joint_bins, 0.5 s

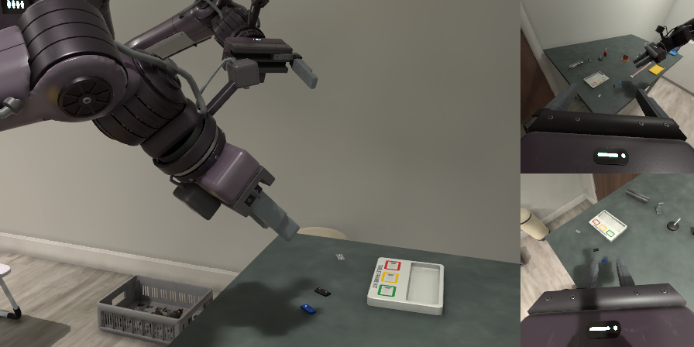R joints 11 45 -15 117 -62 -25 -119, 498 -135 133, 49 53 -70, 72 -69 -2, 33. L joints -24 41 35 131 -65 10 -126, 426 218 247, 57 -74 -36, -78 -63 5, 110. Torso joints 743. Camera 625 -707 345, -23 94 -26, 97 24 0

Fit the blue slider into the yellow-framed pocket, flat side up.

163 90 74 78 133 81 120 72 127 128 129 129 128 128 128 255 128
